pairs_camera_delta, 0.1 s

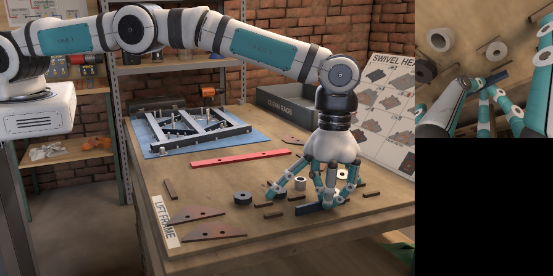R 242 125 706, 0 97 24, 36 23 -90, 3, tips 0 -9 146, 111 -36 130, 6 8 147, -6 8 147, -112 -36 130. Base. Camera 394, -4 -94 -33

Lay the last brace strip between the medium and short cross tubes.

position x=-1 y=-8 z=-3 grip=+17 thumb thumb_x=+0 thumb_y=+28 thumb_z=-22 index index_x=-6 index_y=+2 index_z=+5 middle middle_x=-16 middle_y=-20 middle_z=-19 ring ring_x=+16 ring_y=-22 ring_z=-21 little little_x=+6 little_y=+2 little_z=+5 | base forward=+0 left=+0 turn_left=+0.0
